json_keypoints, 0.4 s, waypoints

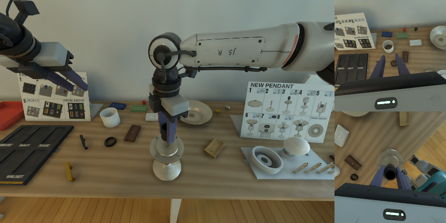R 423 1 219, 0 0 -100, -87 -50 0, 39. L 533 312 341, 57 5 -82, 9 -100 0, 37. Base. Head 0 39. Camera 155 0 537, 78 0 -63, 0 -100 0
{"right": {"points": [423.1, 1.2, 339.1, 448.8, 16.0, 219.1, 397.5, -13.4, 219.1]}, "left": {"points": [464.4, 305.1, 439.4, 535.5, 283.3, 341.1, 530.1, 340.1, 341.1]}, "base": [0.0, 0.0, 0.000], "head": [0.000, 0.681]}

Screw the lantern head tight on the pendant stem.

{"right": {"points": [423.2, 1.2, 339.1, 458.1, 20.9, 219.1, 388.2, -18.3, 219.1]}, "left": {"points": [514.4, 315.4, 389.5, 587.2, 273.4, 291.0, 578.5, 370.0, 291.1]}, "base": [0.6, -0.1, 0.001]}
